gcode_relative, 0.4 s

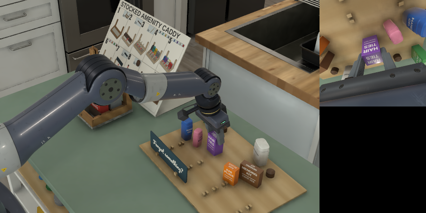R 777 -63 70, 26 -3 -97, 12 99 0, 39. Base. Camera -37 -793 963, 51 63 -59, 78 -63 0

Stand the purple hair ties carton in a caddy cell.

G91 G1 X-4.6 Y10.6 Z68.5 A0.4 B-0.1 C0.5 S36.6
